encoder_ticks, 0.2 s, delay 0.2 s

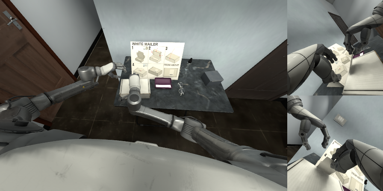R joints 31 4 -71 88 -51 -70 84, 581 157 155, 70 11 -71, 70 13 71, 1, tips 17 40 134, 25 57 135, 6 59 135, -12 54 131. L joints 19 59 -43 90 -20 28 72, 617 255 158, 37 -53 -77, -45 62 -64, 49, tips 13 -18 134, 25 -83 135, 6 -83 135, -11 -85 132. Torso joints 766. Base. Camera 123 14 700, 52 8 -85, 16 -99 0
2399,2091,1239,3046,1465,1252,3008,1,17,40,134,25,57,135,6,59,135,-12,54,131,2263,2723,1558,3070,1820,2364,2868,49,13,-18,134,25,-83,135,6,-83,135,-11,-85,132,766,0,0,2048

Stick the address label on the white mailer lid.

2369,2099,1206,3027,1426,1250,3056,1,17,41,134,25,57,135,6,59,135,-12,54,131,2296,2660,1516,3061,1794,2299,2865,49,13,-18,134,25,-83,135,6,-83,135,-11,-85,132,766,0,0,2048
